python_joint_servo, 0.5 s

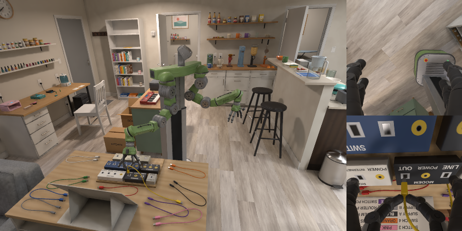R joints 75 -13 69 48 42 -96 -89, 268 -697 879, 32 -34 -89, 73 68 0, 126, tips 18 -84 143, 18 82 143, -18 9 145, -18 -9 145. L joints 34 -39 93 64 73 -162 129, 362 385 942, 0 0 -100, 0 -100 0, 126, tips 18 74 147, 18 -74 147, -18 -74 147, -18 74 147. Torso joints 698. Base. Camera 1320 -1074 1775, -72 54 -43, 61 79 -4
right.servo_j([1.317, -0.221, 1.209, 0.844, 0.740, -1.684, -1.545])
right.gripper.move(0.126)
right.move_thumb(0.018, -0.084, 0.143)
right.move_index(0.018, 0.082, 0.143)
right.move_middle(-0.018, 0.009, 0.145)
right.move_ring(-0.018, -0.009, 0.145)
left.servo_j([0.589, -0.681, 1.624, 1.110, 1.268, -2.832, 2.249])
left.gripper.move(0.126)
left.move_thumb(0.018, 0.074, 0.147)
left.move_index(0.018, -0.074, 0.147)
left.move_middle(-0.018, -0.074, 0.147)
left.move_ring(-0.018, 0.074, 0.147)
torso.move(0.698)
base.move(0.000, 0.000, 0.000)

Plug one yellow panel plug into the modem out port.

right.servo_j([1.315, -0.230, 1.211, 0.851, 0.736, -1.682, -1.546])
right.move_index(0.018, 0.083, 0.143)
right.move_middle(-0.018, -0.009, 0.136)
right.move_ring(-0.018, 0.008, 0.137)
